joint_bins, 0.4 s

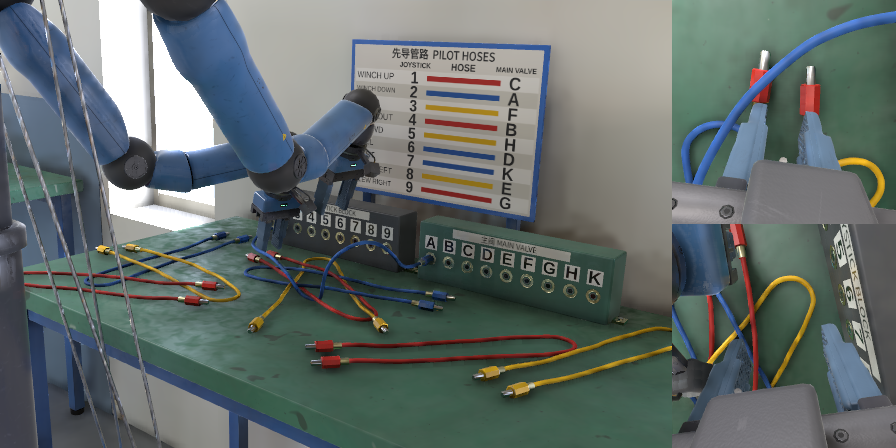R joints -10 35 74 20 -102 -69, 629 -43 141, 3 34 -94, 99 -10 0, 60. L joints -23 27 72 -17 -100 96, 570 78 47, 7 28 -96, 97 -24 0, 28. Torso joints 747. Base. Camera -580 -989 495, 77 59 -25, 61 -79 2

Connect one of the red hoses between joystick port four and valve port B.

128 128 128 128 128 128 162 133 115 143 128 128 123 85 128 128 128 128
